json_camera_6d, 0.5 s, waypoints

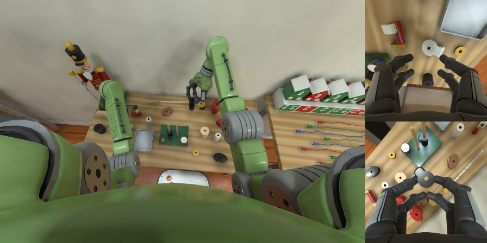R 64 -116 702, -26 61 75, -65 -68 33, 27, tips 19 -21 146, 18 22 146, -18 7 142, -18 -7 142. L -340 -15 778, -20 44 87, 10 90 -43, 53, tips 19 35 147, 18 -34 146, -18 -34 147, -18 34 147. Base. Camera 805, 0 -43 -90
{"right": {"position": [0.064, -0.116, 0.702], "rotation": [-0.711, 0.408, -0.573, -0.655, -0.681, 0.327], "gripper": 0.027, "thumb": [0.019, -0.021, 0.146], "index": [0.018, 0.022, 0.146], "middle": [-0.018, 0.007, 0.142], "ring": [-0.018, -0.007, 0.142]}, "left": {"position": [-0.340, -0.015, 0.778], "rotation": [0.974, 0.001, 0.226, 0.098, 0.898, -0.428], "gripper": 0.053, "thumb": [0.019, 0.035, 0.147], "index": [0.018, -0.034, 0.146], "middle": [-0.018, -0.034, 0.147], "ring": [-0.018, 0.034, 0.147]}, "base": [0.000, 0.000, 0.000]}

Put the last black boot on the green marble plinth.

{"right": {"position": [0.064, -0.115, 0.699], "rotation": [-0.711, 0.410, -0.572, -0.655, -0.682, 0.325], "gripper": 0.013, "thumb": [0.019, -0.009, 0.142], "index": [0.018, 0.006, 0.141], "middle": [-0.018, 0.004, 0.140], "ring": [-0.018, -0.004, 0.140]}, "left": {"position": [-0.340, -0.014, 0.776], "rotation": [0.974, 0.001, 0.226, 0.098, 0.900, -0.426], "gripper": 0.053, "thumb": [0.019, 0.034, 0.147], "index": [0.018, -0.034, 0.146], "middle": [-0.018, -0.034, 0.146], "ring": [-0.018, 0.035, 0.147]}, "base": [-0.080, 0.000, 0.000]}
